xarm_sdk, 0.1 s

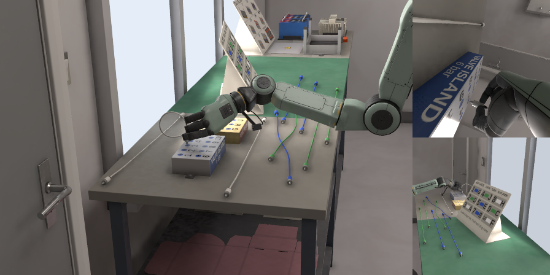R 728 97 85, 92 -4 -40, 5 100 4, 0, tips 24 42 129, 24 67 131, 8 54 75, -14 52 66. Base. Camera 274 1637 673, 23 -91 -35, -97 -23 -4
arm.set_servo_cartesian([728.3, 96.6, 85.3, 174.9, 66.4, 172.2])
arm.set_gripper_position(2)
arm.move_thumb(23.9, 41.5, 128.6)
arm.move_index(24.5, 67.3, 131.1)
arm.move_middle(8.4, 54.4, 74.9)
arm.move_ring(-14.2, 52.1, 66.4)
base.move(0.0, 0.0, 0.0)

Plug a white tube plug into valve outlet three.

arm.set_servo_cartesian([728.3, 96.6, 79.2, 174.9, 66.4, 172.2])
arm.set_gripper_position(0)
arm.move_thumb(25.1, 49.8, 124.8)
arm.move_index(25.9, 59.0, 126.6)
arm.move_middle(8.3, 54.4, 74.8)
arm.move_ring(-14.2, 52.1, 66.3)
